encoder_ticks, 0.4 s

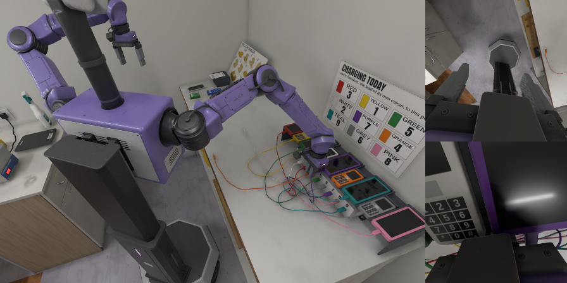R joints 108 30 -46 82 69 -52 -22, 326 -649 49, -1 1 -100, -81 -59 0, 15. L joints 156 43 60 107 97 120 -167, 386 175 487, 0 0 -100, 0 -100 0, 94. Torso joints 833. Base. Camera -364 -493 828, 68 30 -67, 33 -94 -9
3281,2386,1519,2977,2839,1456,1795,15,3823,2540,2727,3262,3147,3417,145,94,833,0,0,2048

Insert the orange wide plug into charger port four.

3272,2394,1522,2956,2837,1455,1803,0,3820,2533,2729,3257,3149,3416,146,94,833,0,0,2048
